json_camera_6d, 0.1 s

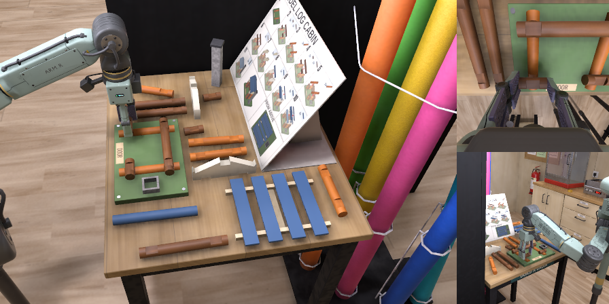R -251 -73 1048, -3 69 73, 17 72 -67, 49. Base. Camera 773, 3 -69 -73
{"arm": {"position": [-0.251, -0.073, 1.048], "rotation": [0.984, -0.106, 0.142, 0.175, 0.719, -0.672], "gripper": 0.049}, "base": [0.000, 0.000, 0.000]}

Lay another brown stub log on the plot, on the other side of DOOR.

{"arm": {"position": [-0.251, -0.070, 1.051], "rotation": [0.984, -0.107, 0.141, 0.175, 0.720, -0.672], "gripper": 0.040}, "base": [0.000, 0.000, 0.000]}
